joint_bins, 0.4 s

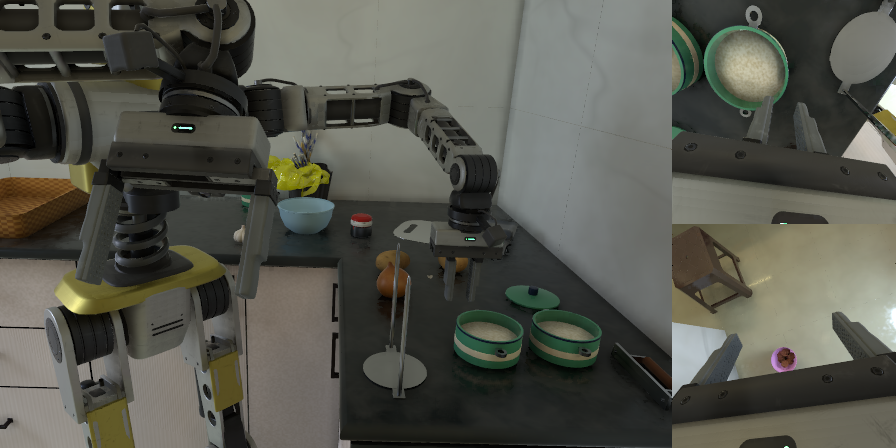R joints 111 30 -97 92 75 -105 108, 530 -207 327, 36 -45 -82, -79 -62 0, 110. L joints 100 62 -116 96 93 -72 -12, 446 348 109, 0 0 -100, -69 -72 0, 26. Torso joints 481. Base. Camera 857 -356 478, -68 67 -31, 69 72 3

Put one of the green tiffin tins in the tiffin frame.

128 128 128 128 128 128 128 255 106 114 128 112 124 148 128 61 128 128 128 128
